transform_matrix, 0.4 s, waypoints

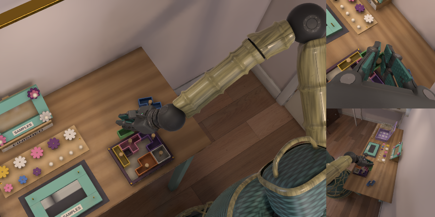R 540 264 139, 43 49 -76, 75 -66 1, 12. Camera 19 475 1532, 34 -23 -91, -37 -92 10
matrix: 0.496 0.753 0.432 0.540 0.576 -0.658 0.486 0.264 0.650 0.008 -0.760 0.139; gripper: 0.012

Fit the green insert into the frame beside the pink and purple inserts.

matrix: 0.470 0.789 0.396 0.473 0.608 -0.615 0.503 0.229 0.640 0.005 -0.768 0.107; gripper: 0.000
